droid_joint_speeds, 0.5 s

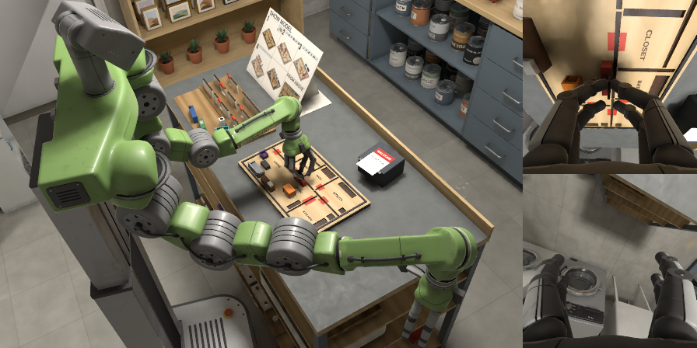R joints 26 52 33 25 125 142 58, 624 -466 298, 0 0 -100, 76 64 0, 126, tips 18 -74 147, 18 74 147, -18 74 147, -18 -74 147. L joints 14 -7 50 58 57 -122 -130, 519 236 70, 9 -25 -97, 95 32 0, 0, tips 18 6 146, 18 -9 146, -18 -13 146, -18 13 146. Torso joints 795. Base. Camera 244 -926 1353, 8 68 -73, 97 -21 -10

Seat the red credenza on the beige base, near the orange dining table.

[0.00, 0.00, 0.00, 0.00, 0.00, 0.00, 0.00, 0.00, 0.000, 0.000, 0.000, 0.000, 0.000, 0.000, 0.000, 0.000, 0.000, 0.000, 0.000, 0.000, 0.00, 0.01, -0.02, 0.00, -0.01, 0.02, -0.01, 1.00, 0.000, 0.017, 0.005, 0.000, -0.025, 0.010, 0.000, 0.000, 0.000, 0.000, 0.000, 0.000, 0.000, 0.000, 0.000, 0.000]
